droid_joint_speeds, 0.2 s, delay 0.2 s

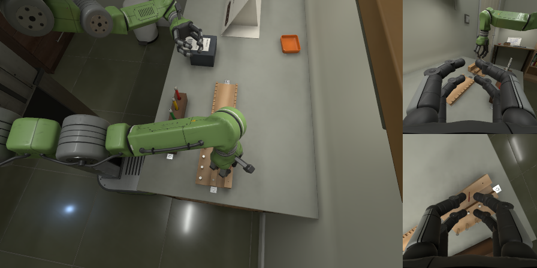R joints -7 13 44 42 137 114 -82, 608 -155 93, 10 -9 -99, -62 -78 1, 12, tips 19 -14 147, 18 14 147, -18 14 146, -18 -14 146. L joints 45 -16 59 33 135 -133 34, 478 251 189, 50 -87 0, -87 -50 0, 18, tips 18 17 147, 18 -17 147, -18 -17 147, -18 17 146. Torso joints 774. Base. Camera 561 -295 716, -7 37 -93, 100 6 -5

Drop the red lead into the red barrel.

[0.00, 0.04, -0.12, -0.02, 0.07, -0.15, 0.09, 0.90, 0.000, 0.000, 0.000, 0.000, 0.000, 0.000, 0.000, 0.000, 0.000, 0.000, 0.000, 0.000, 0.00, 0.00, 0.00, 0.00, 0.00, 0.00, 0.00, 0.86, 0.000, 0.000, 0.000, 0.000, 0.000, 0.000, 0.000, 0.000, 0.000, 0.000, 0.000, 0.000, 0.000, 0.000, 0.000, 0.00]
